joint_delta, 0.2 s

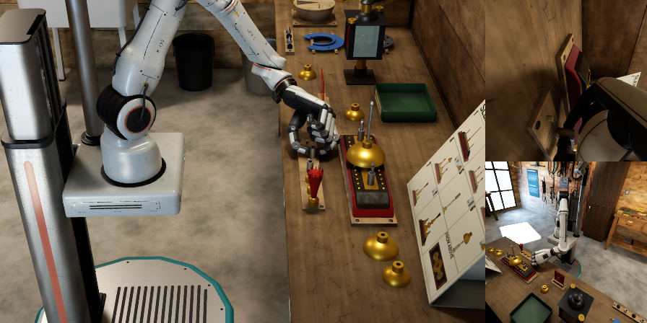R joints -36 26 120 -97 79 58, 541 57 21, -9 -78 -62, 99 -15 5, 3, tips 25 48 154, 25 82 157, 9 63 95, -14 59 85, -31 58 77. Torso joints 440. Base. Camera 325 -1452 1040, 1 82 -57, 100 -2 -1

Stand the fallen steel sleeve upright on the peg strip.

R500501499501501499497t500502499i500498499m500500500r500500500l501500500 B500500500
